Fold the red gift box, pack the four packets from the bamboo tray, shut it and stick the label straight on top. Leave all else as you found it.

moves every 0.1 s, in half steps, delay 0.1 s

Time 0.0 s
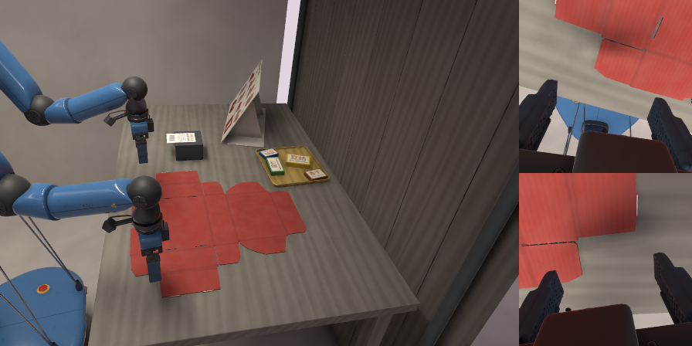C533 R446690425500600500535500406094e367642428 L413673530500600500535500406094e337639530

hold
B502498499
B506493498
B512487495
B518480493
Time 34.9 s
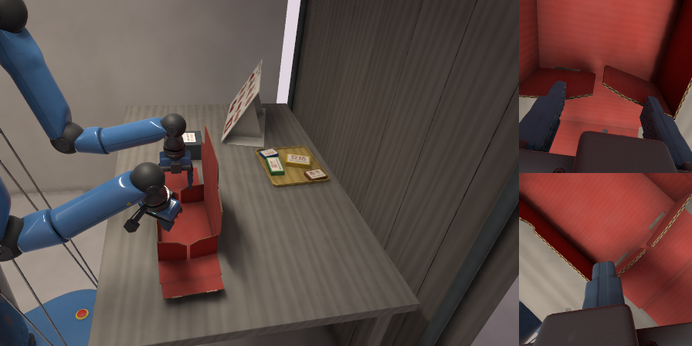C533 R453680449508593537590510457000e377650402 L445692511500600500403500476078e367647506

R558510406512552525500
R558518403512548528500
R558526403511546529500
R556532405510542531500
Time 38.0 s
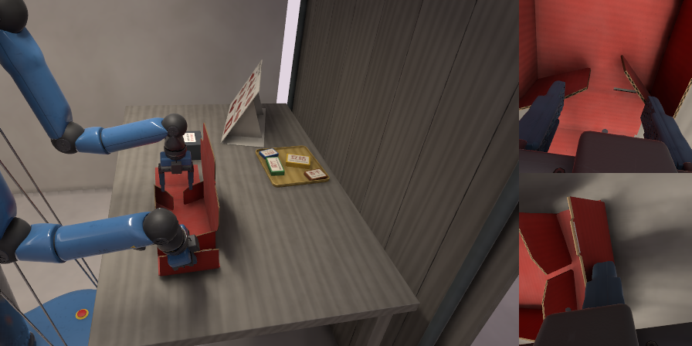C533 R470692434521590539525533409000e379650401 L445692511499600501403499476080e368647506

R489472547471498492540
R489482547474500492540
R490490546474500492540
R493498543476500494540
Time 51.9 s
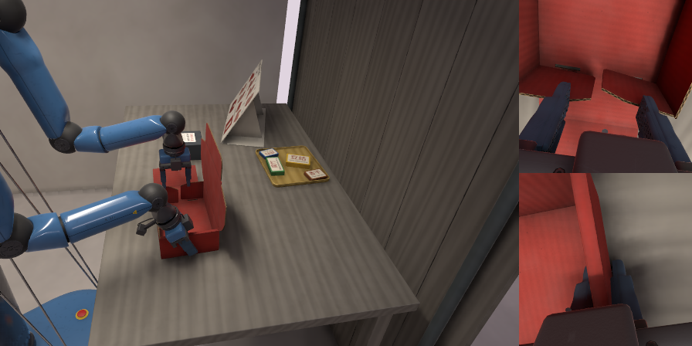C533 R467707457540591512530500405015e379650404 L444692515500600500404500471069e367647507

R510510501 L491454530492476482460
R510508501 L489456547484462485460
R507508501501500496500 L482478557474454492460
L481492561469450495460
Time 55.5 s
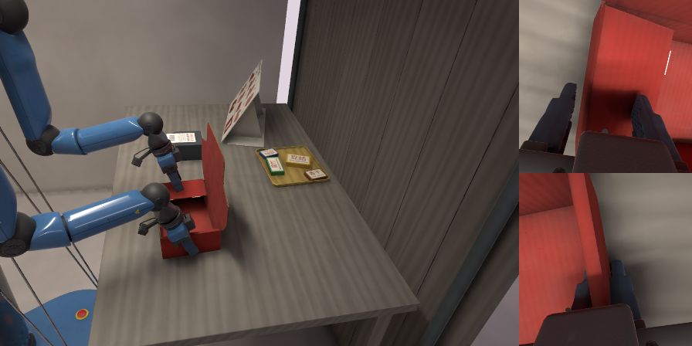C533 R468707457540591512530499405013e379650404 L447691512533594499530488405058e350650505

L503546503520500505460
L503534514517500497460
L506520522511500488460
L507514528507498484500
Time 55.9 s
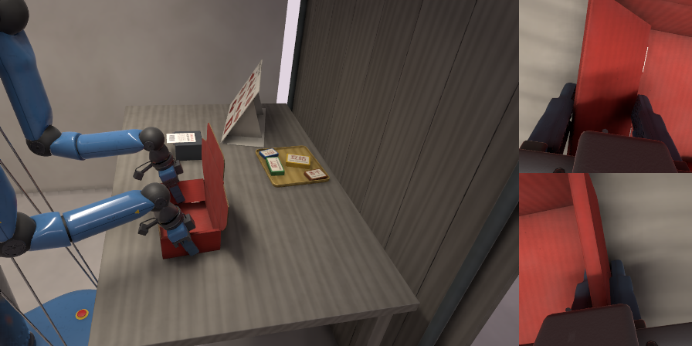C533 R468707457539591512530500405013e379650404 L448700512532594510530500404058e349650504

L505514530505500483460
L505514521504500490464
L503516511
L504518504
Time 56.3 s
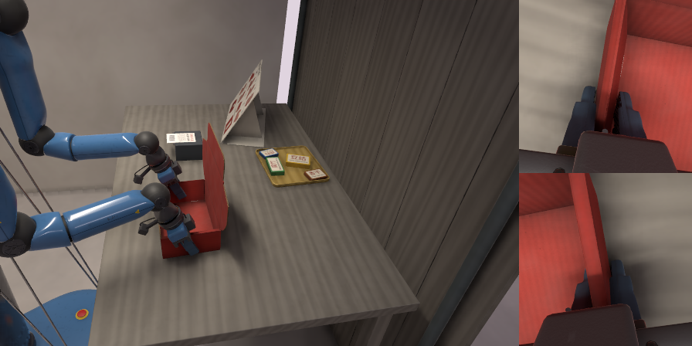C533 R468707457539591512530500405013e379650405 L448703517541590513530500405020e345650504

L504520504501500499500
hold
hold
hold
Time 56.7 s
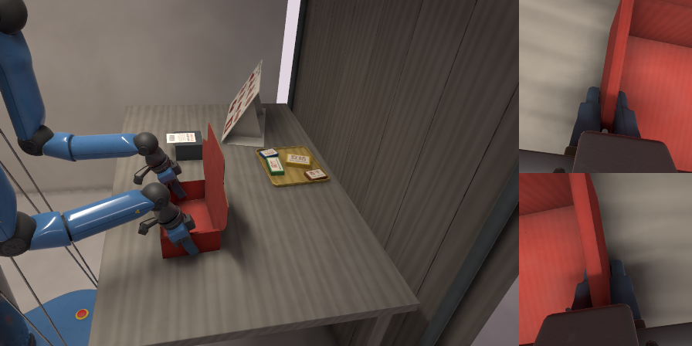C533 R468707457540591512530500404013e380650405 L448703518543590513530500405014e344650504

hold
R503508500503498494508 L504526501501500501508
L504534501
L503540503
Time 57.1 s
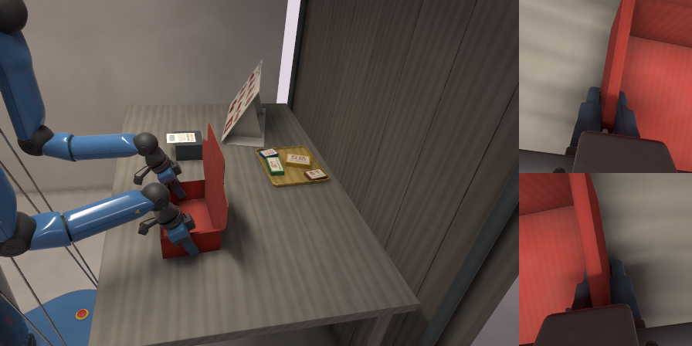C533 R468707457539591512530500404013e379650405 L448703518543589513530500405013e344650504

L503538503500500503508
L503534503
L503536503
L504534504
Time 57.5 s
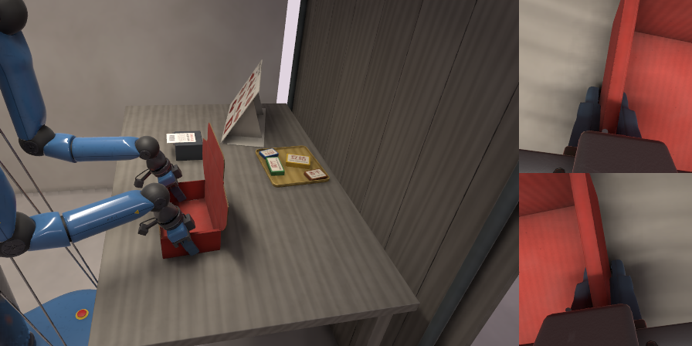C533 R468707457540591512530500405014e379650405 L448707518541590513530500405015e345650504

hold
L507532498
L507532493
L508532491
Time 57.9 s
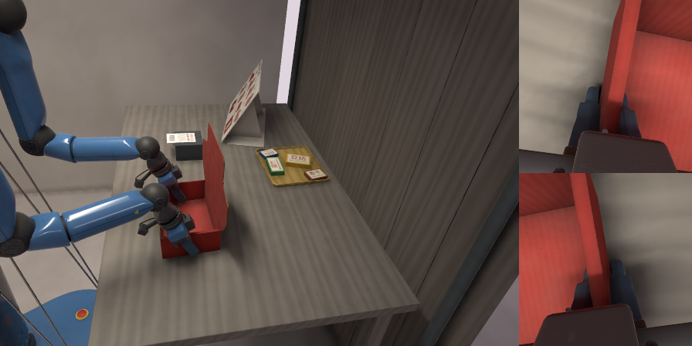C533 R468707457540591512530500405014e379650405 L448707517540590513530500405015e346650504

hold
hold
hold
R501510501501498496490 L506510500503498497490
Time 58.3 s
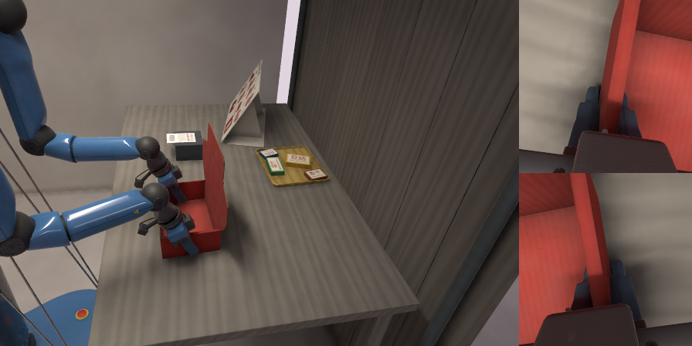C533 R468707457540591512530500405014e379650405 L448707517541591513530500405015e346650504

L504494501
L506490503
hold
L504496498501500499493
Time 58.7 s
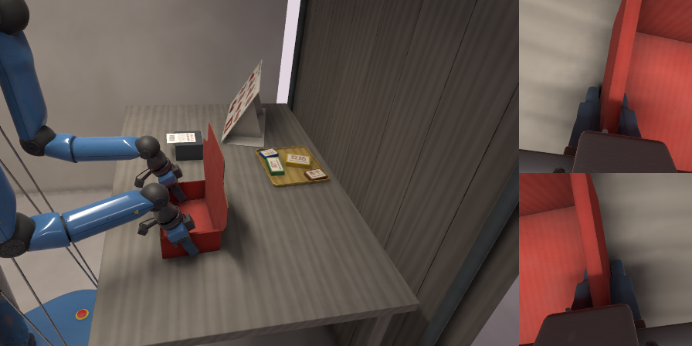C533 R468707457540591512529500404013e379650404 L449706517541590513530500405015e345650504

L504496498501500499493
L504498498500500497494
hold
L503500500
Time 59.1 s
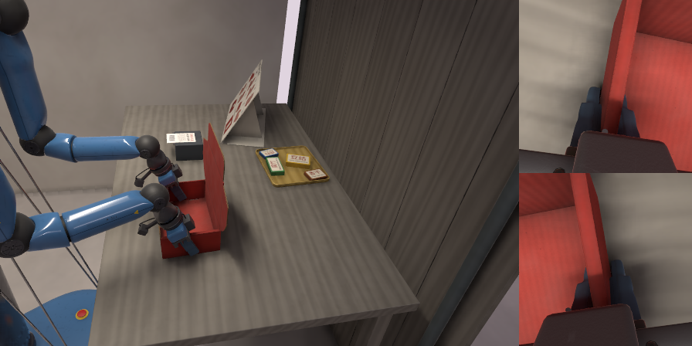C533 R468707457540591512529500404013e379650404 L449706517541590513530501405013e345650504

hold
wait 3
R501510501500498497508 L503506500501500499508
L503512500
L501520501
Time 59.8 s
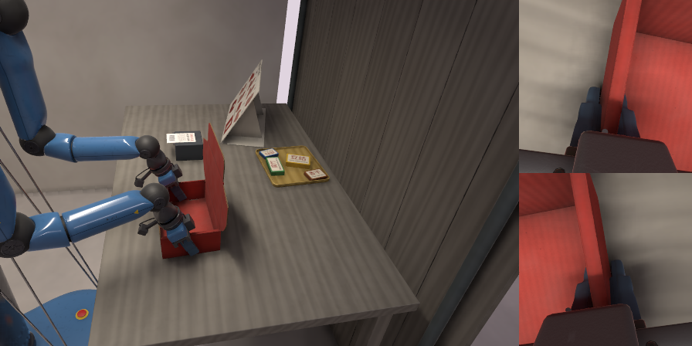C533 R468707457540591512529499404013e379650404 L449706518541590513530501405013e345650504

L501526501
L500536503
L500542503500500500508
L500540503
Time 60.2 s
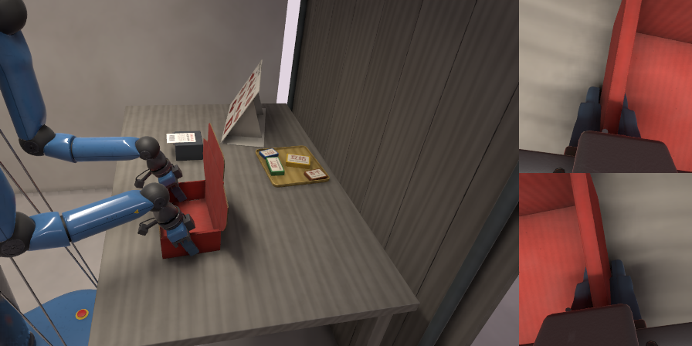C533 R468707457540591512529499404013e379650405 L449707518541590513530501405014e346650504

hold
L503538497
L504538493
L505538491
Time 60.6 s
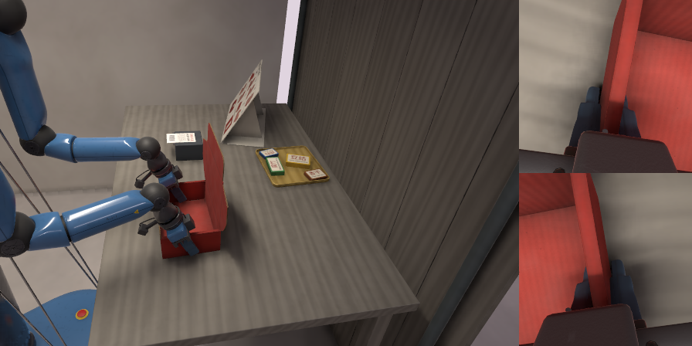C533 R468707457540591512529499404014e379650405 L449707517540591513530500405014e346650504

hold
hold
hold
hold
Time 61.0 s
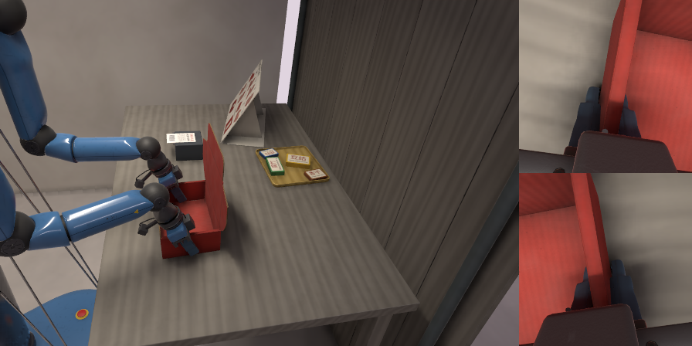C533 R468707457540591512530499404014e379650405 L449707517540591512529500404014e346650504

hold
hold
hold
hold
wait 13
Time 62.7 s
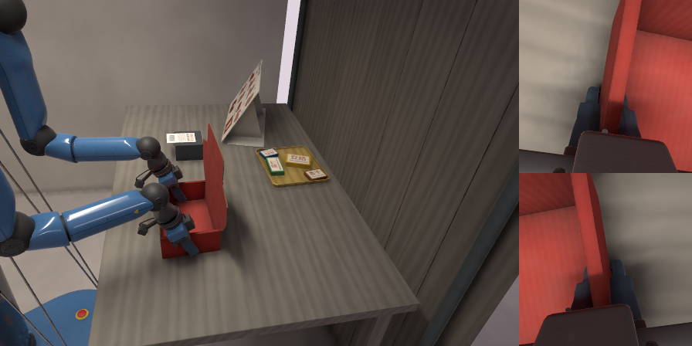C533 R468707456540591512529499404014e379650404 L449707517540591512529500404015e346650504

hold
hold
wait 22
R503504503503498497520 L504526496503498497519
R503498503 L503514497
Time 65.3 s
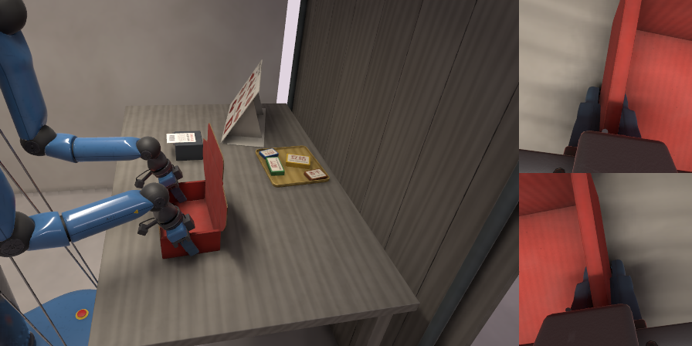C533 R468707456540591512529499404014e379650404 L449707517540591512529500404015e346650504

R503494503 L503502500
R503482503501498496500 L501484501503498494500
R501448501 L501444501
R499408501 L497406500
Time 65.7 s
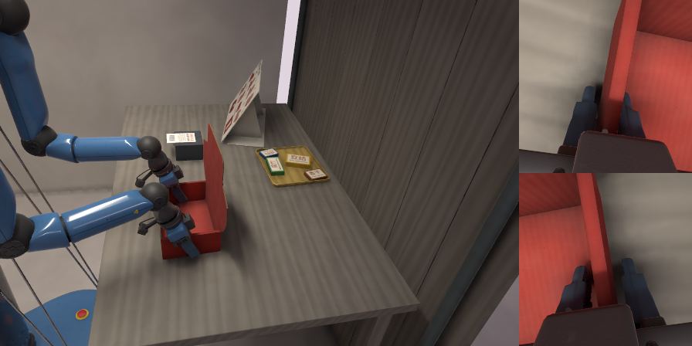C533 R468706456541590512530500405034e378650404 L449706517540591513529500404028e346650504

R494394497 L490392499
R490396490 L479400494501500499540
R475406474500502500500 L448422482503502497540
R456418456500504500500 L417446472501502499533
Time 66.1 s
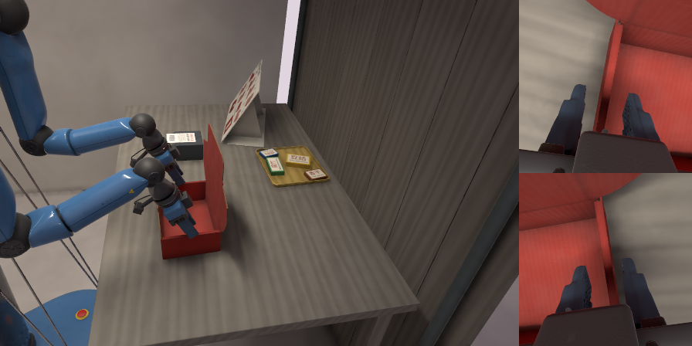C533 R467684456542590513530500405034e378650404 L447684517542590514530500405047e344650504

R440428444500504500500 L398462465500504500500
R434432439500504500500 L393468465
R434434439499504501500 L393470465500504503500
R440438444499504501500 L403470469499504504500
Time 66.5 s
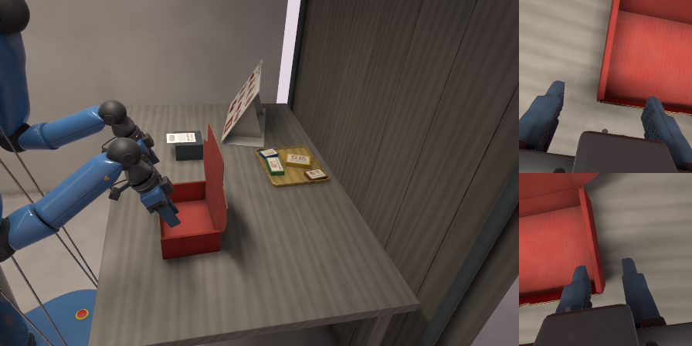C533 R455667445543590512528500404034e371650399 L427674510544589513528501404080e326648505

R466462466 L440482482
R490490488 L480496495499502501500
R501502499
L503504500
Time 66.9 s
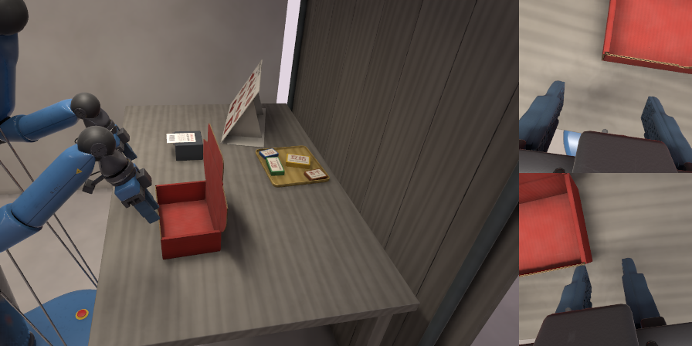C533 R447658437543590511526500403034e366650396 L413669506543590512526501403080e314645508

hold
hold
R496500499 L496500499
R496500499 L497500497
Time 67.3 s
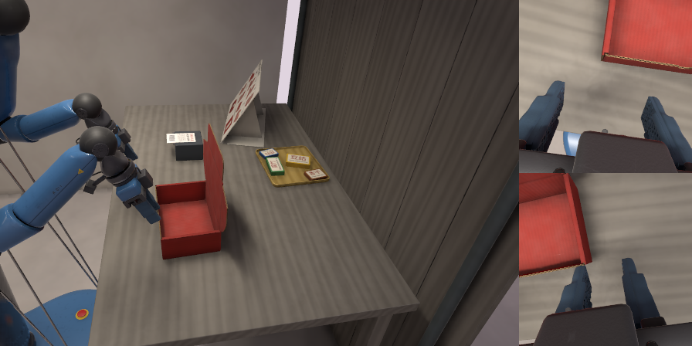C533 R447658437542590511526499403034e366650396 L414670506543590512526500403080e314645508

hold
hold
hold
B500502497
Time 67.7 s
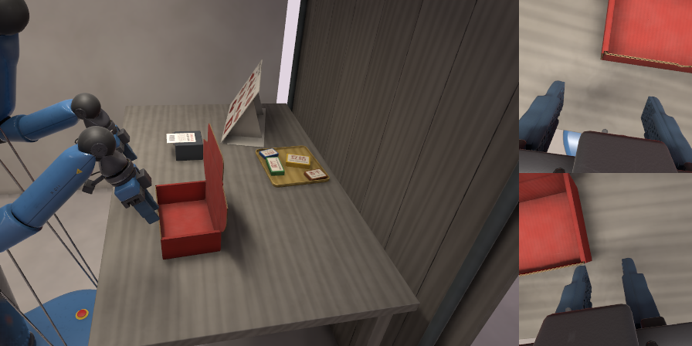C533 R447658437542590511526499403034e365650396 L413670505543590512525500403080e314644508

B501508487
B502517471
B504527456
B505535444
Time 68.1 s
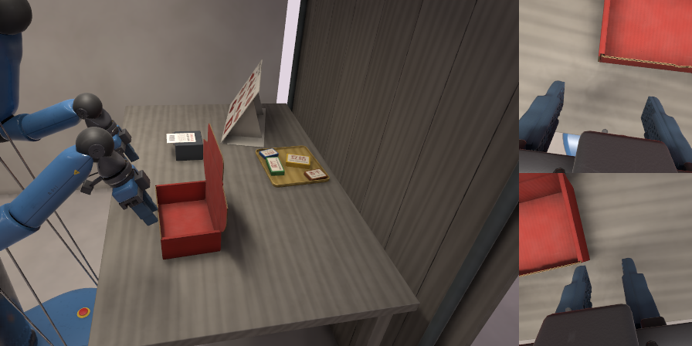C533 R446658435543590509522500402034e363650398 L415670505543590510521501402080e316644513

B506539436
B506541432
B506541432
B506538437
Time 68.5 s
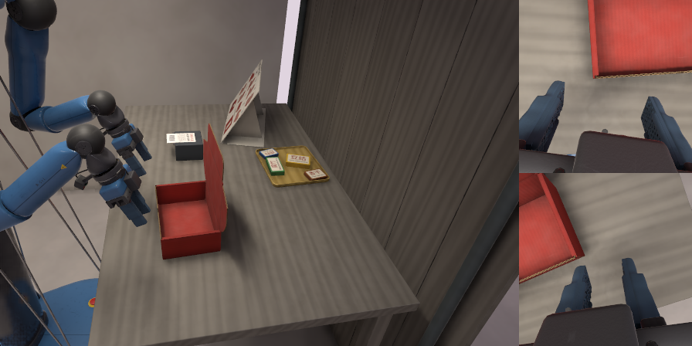C533 R440658433544590501503499400034e352650411 L423670507544590501503500400080e327644532

B505532445
B504525456
B502517470
B501508487
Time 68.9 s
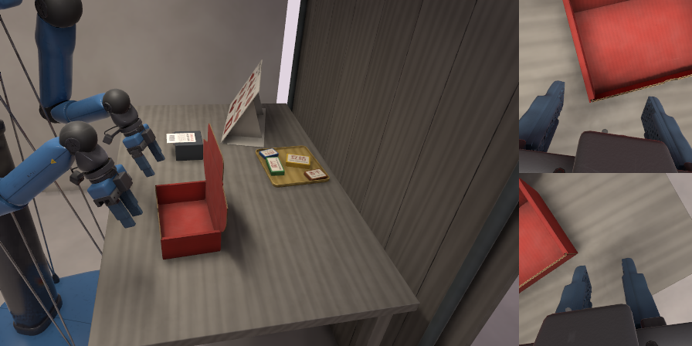C533 R436658431543590493486499401034e344650424 L432670507544590494486500401080e341644548

B500501497
B500500499
B500501497
R500500500 B500503495
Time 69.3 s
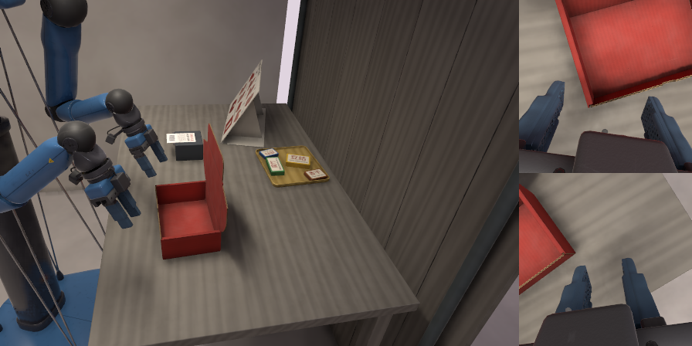C533 R435658430543590492484499401034e344650426 L433670506543590493483500401080e343644550

B500505494
B500506492
B501506491
B501506489
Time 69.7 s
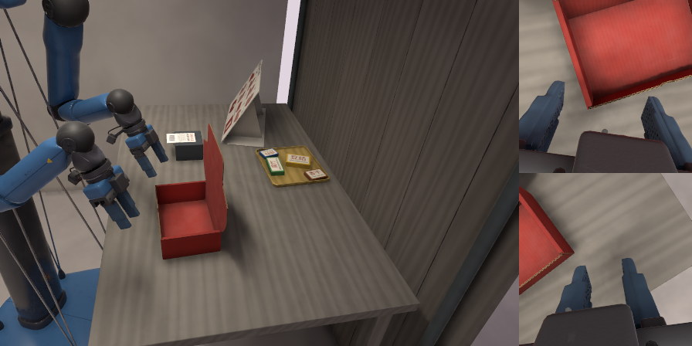C533 R434658430543590492482499402034e343650428 L433670506543590492481500402080e345644552

B501507488
B500508487
B501508487
B501509486
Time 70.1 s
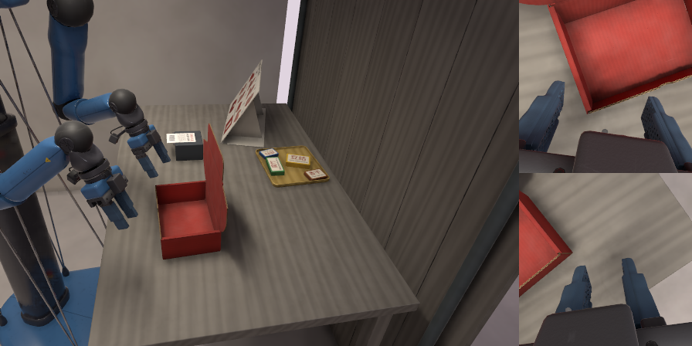C533 R433658429542590490479500402034e342650431 L435670506543590491478501402080e348644554

B501510485
B501510484
L500500500 B501510483
B501510483
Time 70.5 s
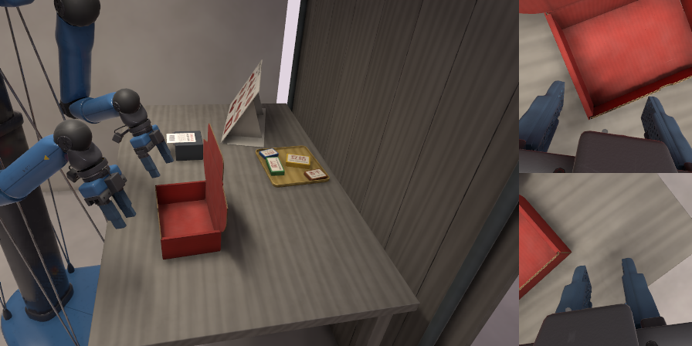C533 R431658429542590488474499403034e340650435 L437670506543590489473500404080e353644558

B501510483
B501510483
B501511482
B501511482
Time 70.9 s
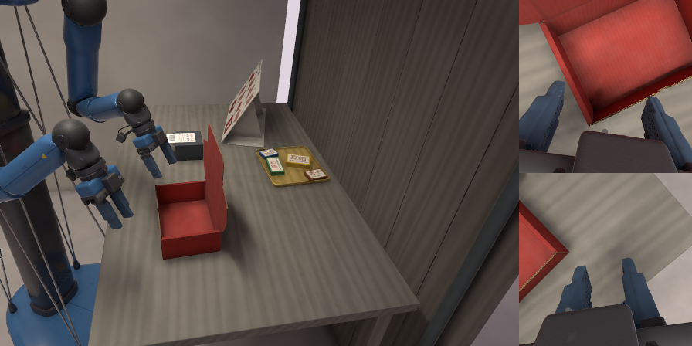C533 R430658429541590486469499405034e339650439 L439670505542590486468500405080e358644562

B501510483
B501510484
B501510484
B501509484
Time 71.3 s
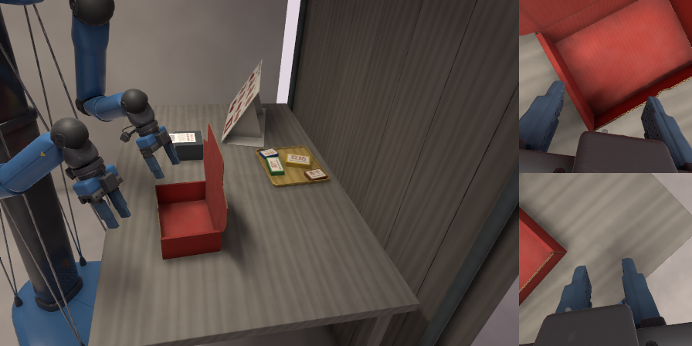C533 R428658429540590484464499407034e338650444 L442670504541590484463500407080e363644565

B501508485
B501508486
B501508487
B501508488
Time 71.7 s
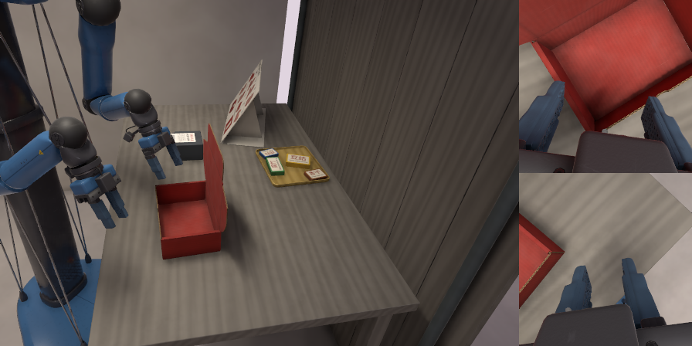C533 R426658428540590482459499409034e337650448 L444670503540590482459500409080e368644568

B501507490
B501505491
B500504492
B500504493
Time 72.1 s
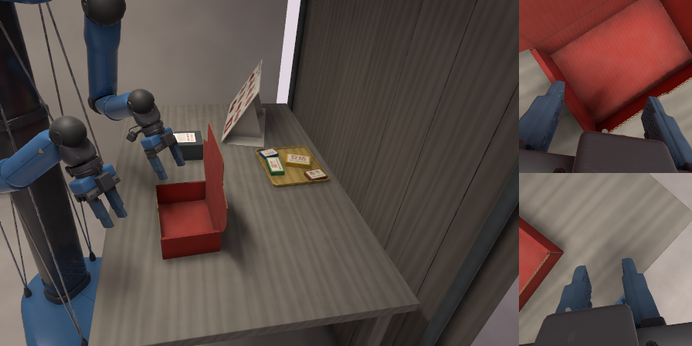C533 R426658429539590481457499410034e337650451 L445670503540590481456500410080e372644570

B500503495
B500502496
hold
hold
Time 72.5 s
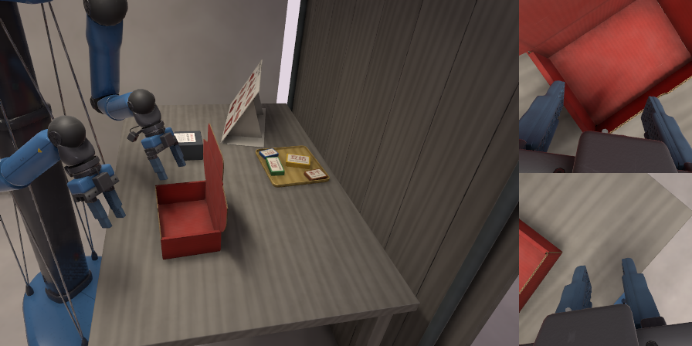C533 R425658428539590480455499411034e337650452 L446670502539590480455500411080e373644570

hold
hold
hold
hold
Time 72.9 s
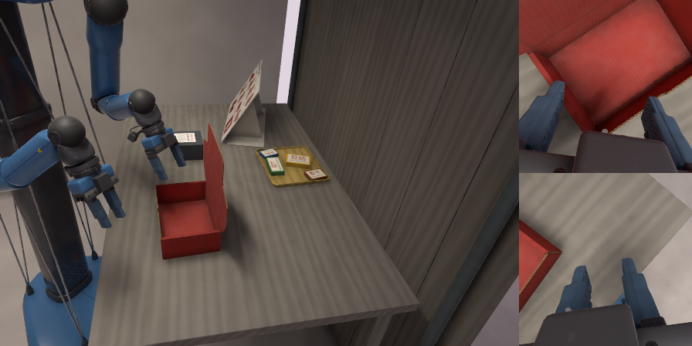C533 R425658428539590480455499411034e337650452 L446670502539590480454500411080e373644570

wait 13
R500506500e500506500 L500506500e500506500
R500520500e500520500 L500520500e500520500
R500536500e497534500 L500536500e499534501
R500548500e494540500 L500548500e497540503
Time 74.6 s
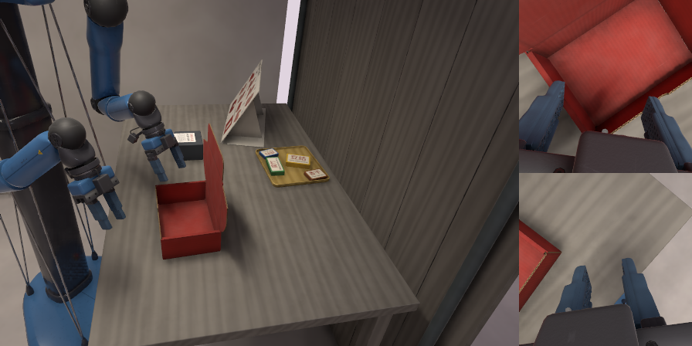C533 R425660428539590480455499411034e336651452 L446672502539590480454500411080e373646570

R500550500e494542500 L500550500e497540503
R500542500e499542501 L500544500e499542501
R500536500e503542500 L500538500e500542500
R500528500e510542498 L500528500e503542497
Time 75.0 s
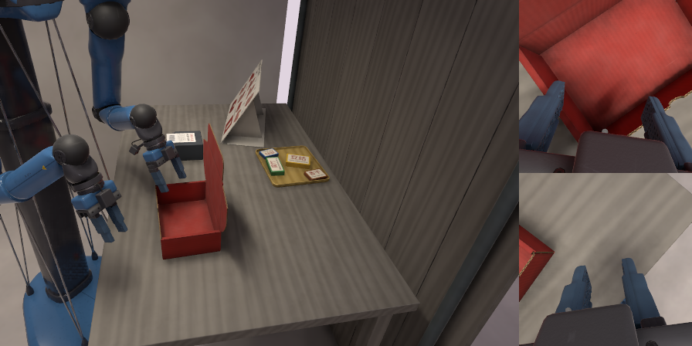C533 R425671428539590480455499411034e335660452 L446683502539590480454500411080e373655571

Re508526500 Le503526497
hold
hold
hold
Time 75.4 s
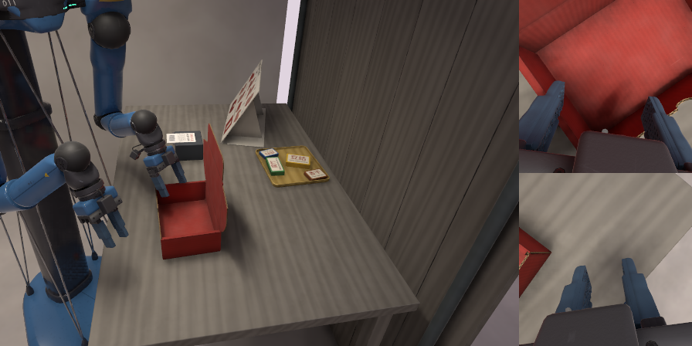C533 R425674428539590480455499411034e337666452 L446686502539590480454500411080e373661570

hold
L523496554518494498510
L545488607537488499500
L545484627541486503500
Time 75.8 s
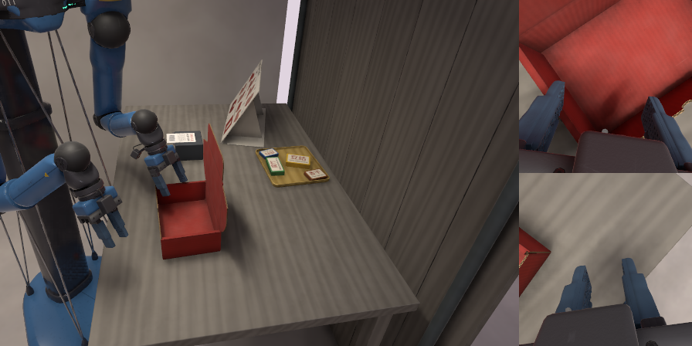C533 R425674428539590480455499411034e337666452 L446686503540590482455502411080e372661569

L536484632541488506500
L526484636539488511500
L517486637533488517500
L519492632526490519500
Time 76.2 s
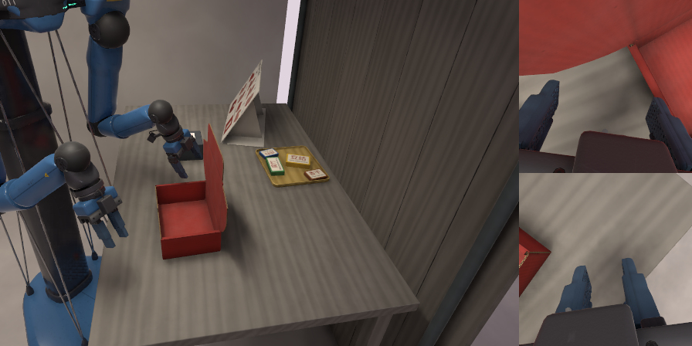C533 R425674428539590480455499411034e337666452 L456682535536592516463530412090e370662559

L525500625518494519500
L546512612506502514500
L571522597499508504500
L595528578491510492500
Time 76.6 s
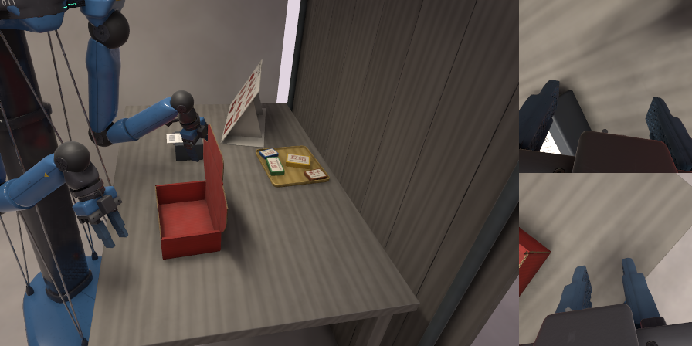C533 R425674428539590480455500411034e337666452 L462683561523593528462535415090e378665547

L610532561485512484500
L618530550482510478500
L622526543482506475500
L626522535481500474500
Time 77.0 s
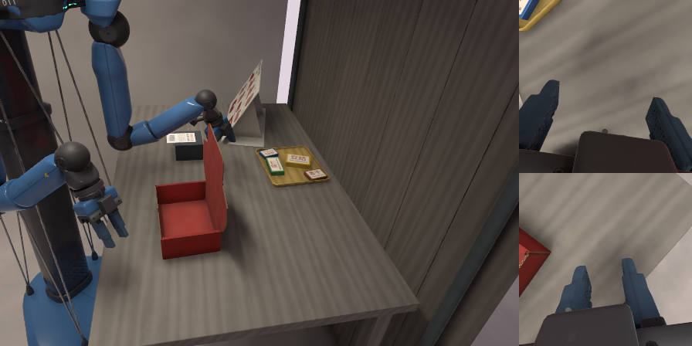C533 R425674428539590480455499411034e337666452 L485689576533593516458530414090e394666547

L628520533478496471500
L628516530476492472500
L628514530475488474500
L628512530474486478500
